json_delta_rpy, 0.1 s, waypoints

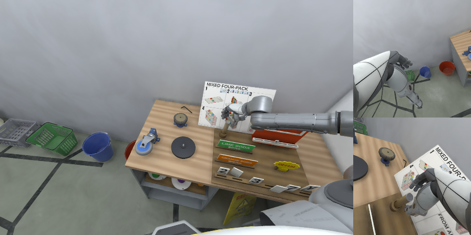R 596 -421 975, 0 0 -100, 97 26 0, 53, tips 13 16 134, 25 85 135, 6 85 135, -11 86 131. L 419 529 1415, 0 0 -100, -100 0 0, 104, tips 9 10 133, 25 -112 135, 7 -113 135, -11 -113 131. Base. Head -12 48. Camera 131 -16 1607, 65 -14 -75, -21 -98 0

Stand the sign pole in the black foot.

{"right": {"position": {"x": 0.2, "y": 0.4, "z": -17.8}, "rotation": {"roll": 0.1, "pitch": -0.1, "yaw": 0.3}, "grip": 0.44, "thumb": {"thumb_x": 1.0, "thumb_y": 4.0, "thumb_z": 0.0}, "index": {"index_x": 0.0, "index_y": -5.0, "index_z": 0.0}, "middle": {"middle_x": 0.0, "middle_y": -5.0, "middle_z": 0.0}, "ring": {"ring_x": 0.0, "ring_y": -5.0, "ring_z": 0.0}}, "left": {"position": {"x": -0.4, "y": -0.4, "z": 0.3}, "rotation": {"roll": 0.0, "pitch": -0.1, "yaw": 0.0}}, "base": {"forward": 0.1, "left": -0.2, "turn_left": 0.0}, "head": {"pan": 0.3, "tilt": -0.1}}
